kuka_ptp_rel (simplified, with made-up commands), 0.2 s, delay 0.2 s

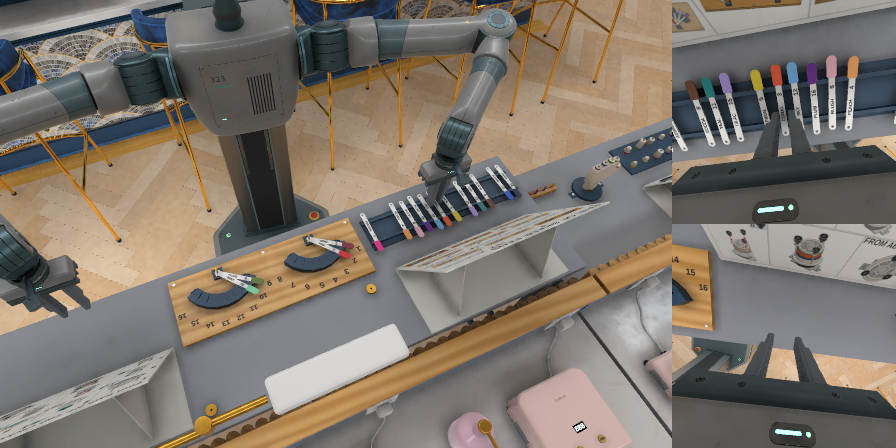R joints 113 71 -112 106 97 -88 25, 532 -480 114, 0 0 -100, 14 -99 0, 38. L joints 110 83 -120 127 86 -81 52, 416 455 26, 0 0 -100, 14 -99 0, 17. Torso joints 764. Base. Camera 1054 -22 1067, -51 15 -85, 27 96 1

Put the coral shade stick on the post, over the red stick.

L: PTP_REL {A1 0.47, A2 0.08, A3 0.43, A4 -0.05, A5 0.57, A6 -0.69, A7 -0.20}
L: GRIP(0.0)
